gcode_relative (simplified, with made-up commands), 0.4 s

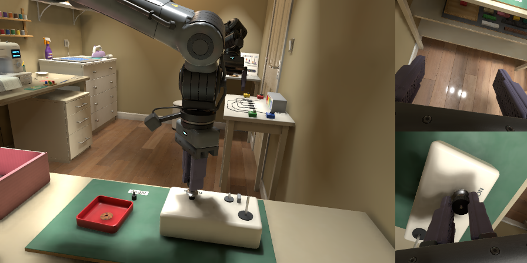R 394 -519 909, 0 0 -100, -57 82 0, 23. L 455 4 1034, 1 -69 -72, -100 -5 3, 94. Base. Camera 441 -1013 1190, -9 94 -33, 99 12 7

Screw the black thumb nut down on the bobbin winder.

T1 G91 G1 X0.1 Y-0.2 Z-0.1 A-0.1 B0.1 C-48.0 S19.8
